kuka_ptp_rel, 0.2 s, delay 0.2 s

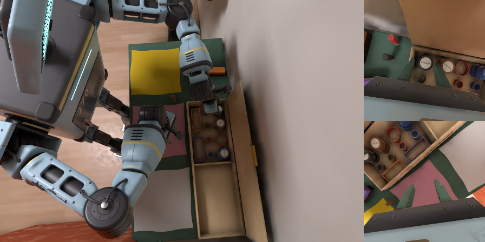R joints 117 20 -114 117 -103 71 -72, 406 -64 152, 25 -4 -97, -14 -99 0, 50. L joints 90 24 -94 88 51 -77 87, 570 127 82, 41 13 -90, 28 -96 -1, 48. Torso joints 490. Base. Camera 491 -236 1039, -6 26 -96, 97 23 0

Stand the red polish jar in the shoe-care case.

L: PTP_REL {A1 1.08, A2 5.27, A3 0.44, A4 6.50, A5 0.61, A6 -1.36, A7 0.42}
L: GRIP(51.1)
